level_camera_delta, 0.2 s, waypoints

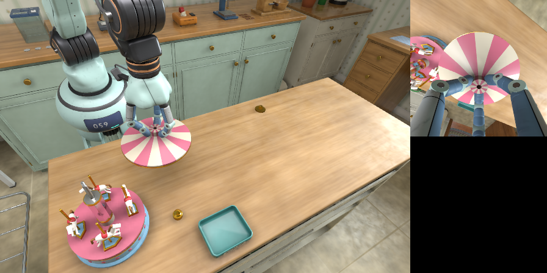R -108 359 374, 0 100 -2, 89 1 46, 23, tips 0 -19 147, 18 10 146, -16 10 147. Base. Camera 548, 2 71 70, 100 -3 0

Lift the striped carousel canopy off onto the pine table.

R507551513500500499485t500515493i483490491m517489490 B500500500
